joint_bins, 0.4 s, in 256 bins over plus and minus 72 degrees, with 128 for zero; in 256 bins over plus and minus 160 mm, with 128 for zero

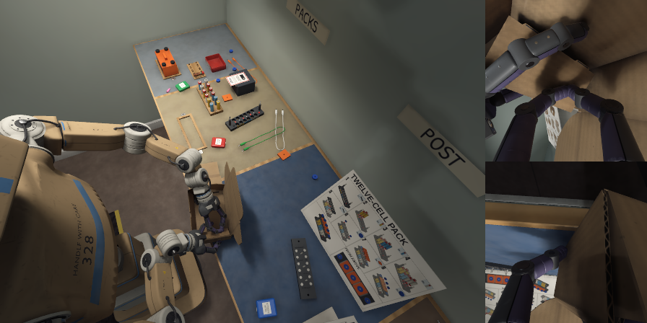R joints 33 9 -93 92 73 -82 -71, 410 -100 872, 64 -8 -76, 4 100 -7, 65, tips 0 -6 146, 0 76 142. L joints 59 5 -75 59 -48 0 -24, 433 -75 911, 5 -71 -71, 88 36 -30, 0, tips 0 7 145, 0 -2 143. Torso joints 602. Base. Camera 382 -319 1869, 24 44 -86, 90 -43 3

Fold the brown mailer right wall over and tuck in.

115 132 146 136 115 141 134 102 128 128 128 128 128 128 128 128 128 128 128 128 128 0 128 128 128 128 128 128 128 128 128 128
